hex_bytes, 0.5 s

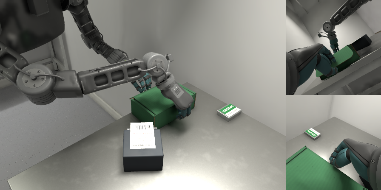R 143 570 668, 9 96 28, 76 11 -64, 0, tips 14 43 123, 22 52 126, 4 51 125, -12 51 122. L 0 585 824, 47 66 -59, -42 75 52, 21, tips 15 -31 124, 21 -66 125, 4 -68 125, -12 -63 122. Camera 630, 0 60 80, 100 0 0

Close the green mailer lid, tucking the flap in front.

7FF801800800800800FFF80080080080080080080080080080080080080B7E08B689780F803EDE80A7AF7EC8038327F48008237F5800800800
